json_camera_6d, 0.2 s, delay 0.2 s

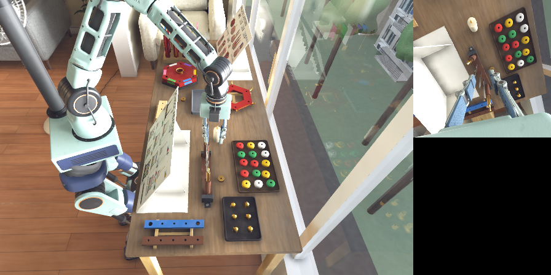R 26 -2 940, -2 65 76, 99 9 -6, 40. Base. Camera 921, 2 -66 -75
{"arm": {"position": [0.026, -0.002, 0.940], "rotation": [0.107, -0.750, 0.652, 0.994, 0.092, -0.057], "gripper": 0.040}, "base": [0.000, 0.000, 0.000]}

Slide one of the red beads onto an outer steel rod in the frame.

{"arm": {"position": [0.088, 0.036, 0.968], "rotation": [0.381, -0.692, 0.613, 0.924, 0.302, -0.234], "gripper": 0.040}, "base": [0.000, 0.000, 0.000]}
